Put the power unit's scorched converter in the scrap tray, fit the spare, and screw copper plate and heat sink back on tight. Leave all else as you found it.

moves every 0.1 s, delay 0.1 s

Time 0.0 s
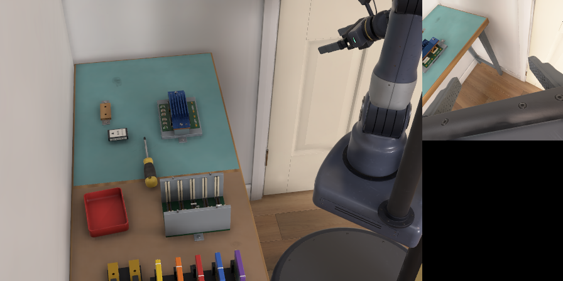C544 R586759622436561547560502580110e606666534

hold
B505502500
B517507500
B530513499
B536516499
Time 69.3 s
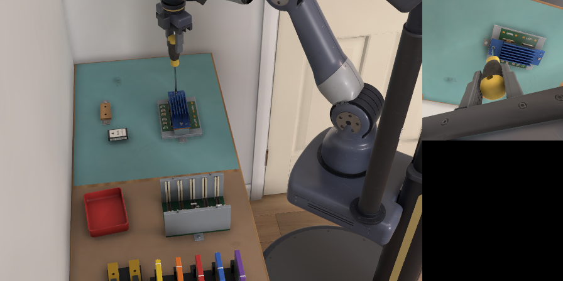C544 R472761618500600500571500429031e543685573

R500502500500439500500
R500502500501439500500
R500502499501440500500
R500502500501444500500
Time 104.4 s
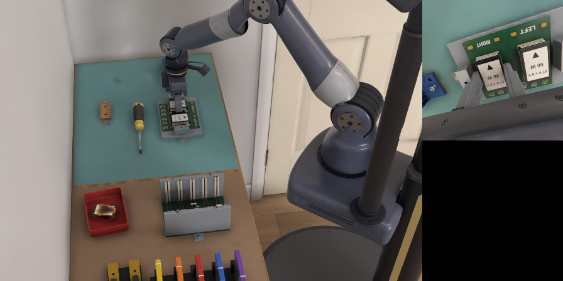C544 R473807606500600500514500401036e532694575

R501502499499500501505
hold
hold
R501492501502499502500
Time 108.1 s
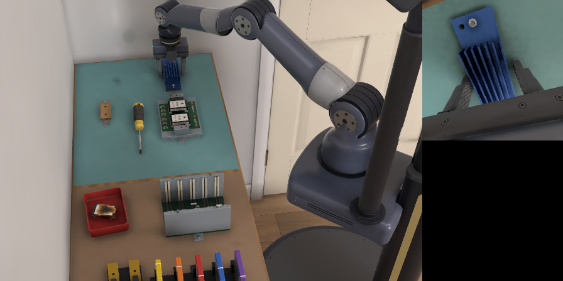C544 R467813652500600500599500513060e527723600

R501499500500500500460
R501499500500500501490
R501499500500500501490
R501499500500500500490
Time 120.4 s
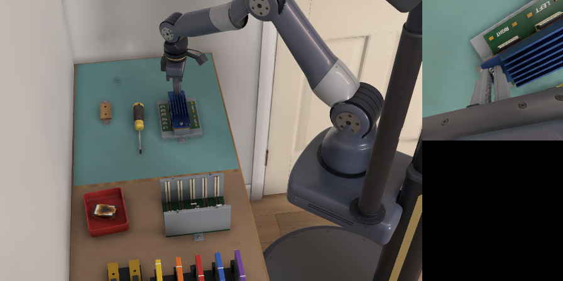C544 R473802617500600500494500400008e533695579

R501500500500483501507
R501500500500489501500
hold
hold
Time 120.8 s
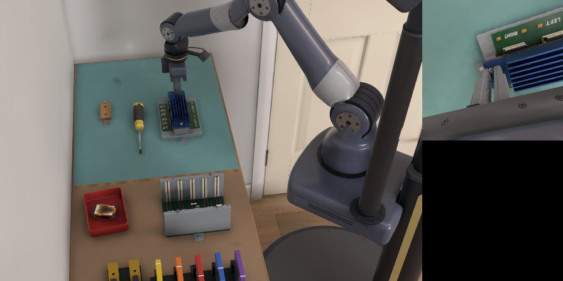C544 R473802617500600500514500401008e533695580

R501499500
hold
hold
hold
R501495500499499508503
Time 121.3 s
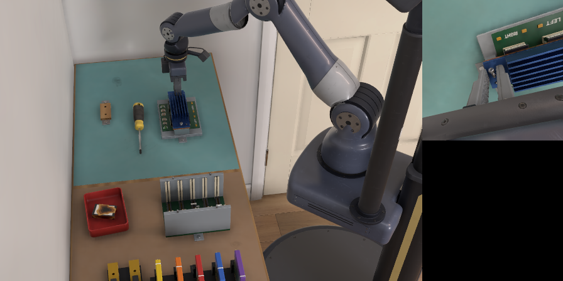C544 R473802617500600500514500401015e533695580

R501491500498498516500
R501491499496498521500
R500495499495499524500
R500496500495500526500
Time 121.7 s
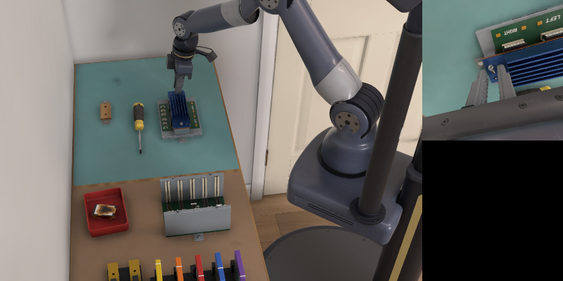C544 R473800617480598497516500401018e540690580

R500496500496500525500
R500497500496500525500
R501497500495500525500
R501497501495500525500
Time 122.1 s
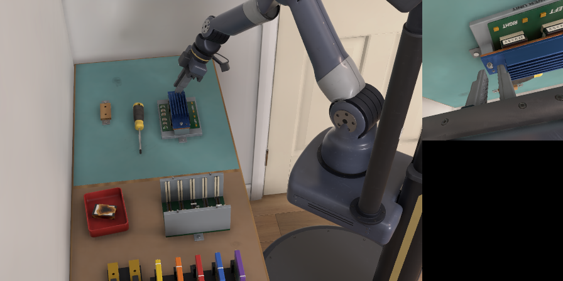C544 R472799617445583491516500401018e547687583

R500497501496500526500
R500497501496500525500
R501496502497500522500
R501497502498500514500
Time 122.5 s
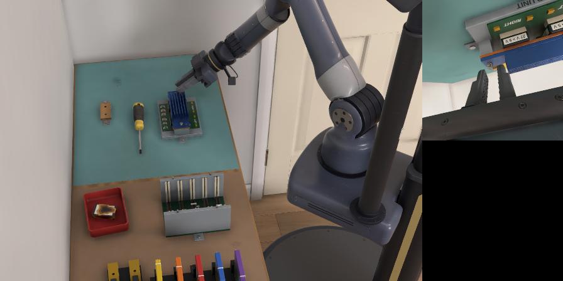C544 R473798617419558486516499401018e549691591

hold
R500499499500500501500
R500499499
hold
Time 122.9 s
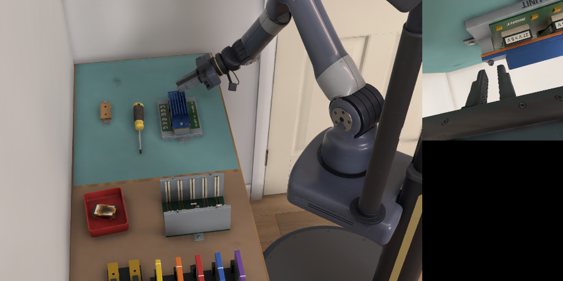C544 R473798617413547486516500401018e549694595

hold
R500502499
R500505498
R500505498
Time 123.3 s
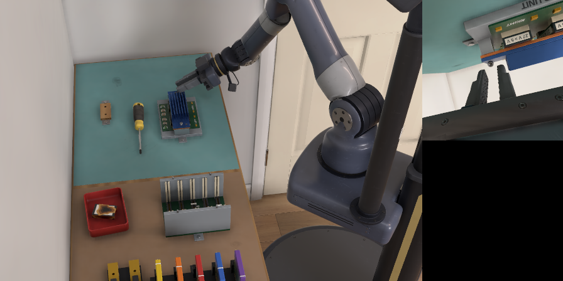C544 R473798617413547486516500401018e549694595

R500504499
R501503500
R501503500
hold
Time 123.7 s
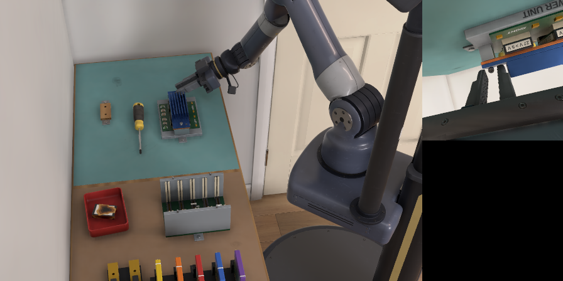C544 R473800617413547486516500401018e548696596

hold
R501500500500500500500
R501500500500500500497
hold
R501499499500500500497
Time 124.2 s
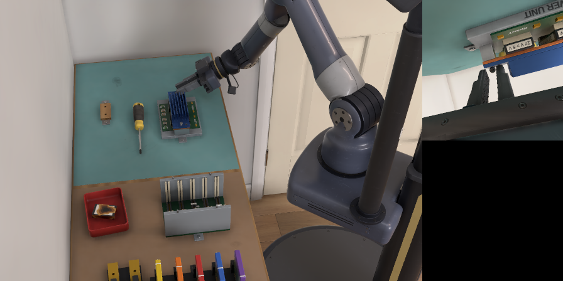C544 R473800617413547486516500401015e548696596

hold
R500500499500500500497
hold
R500500500500500500497
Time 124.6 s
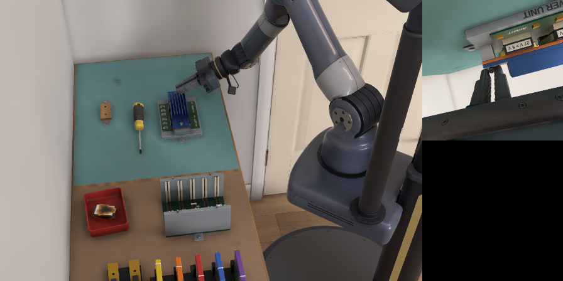C544 R473800617413546486516500401009e548696596

hold
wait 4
R501497499
R501495499
R500494500
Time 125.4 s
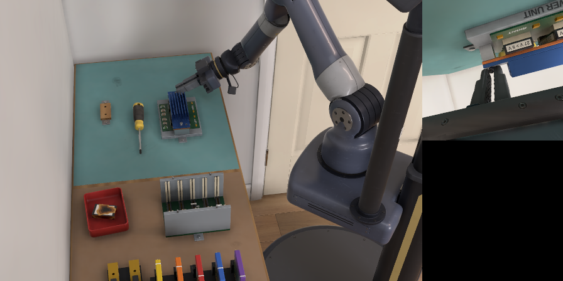C544 R473800617413547486516500401008e548696596

R500494500
hold
hold
hold
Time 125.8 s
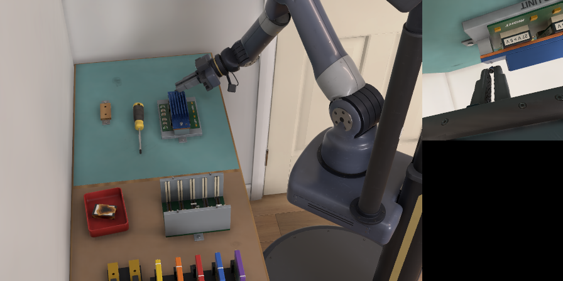C544 R472798617413547486516500401008e548694595

R500499499501500492500
R499499499503500483500
R498498498504500480500
R498498499504500479500
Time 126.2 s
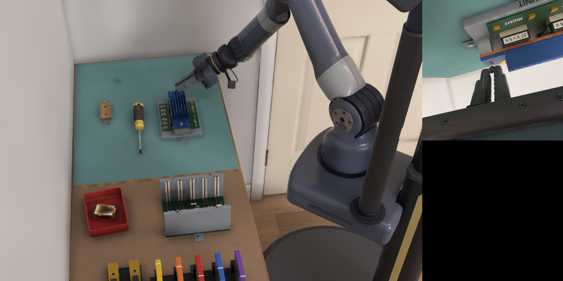C544 R472798617419557487516500401008e549691591

R498498499504500478500
R498497499504500478500
R499498499503500479500
R499499500504500478500
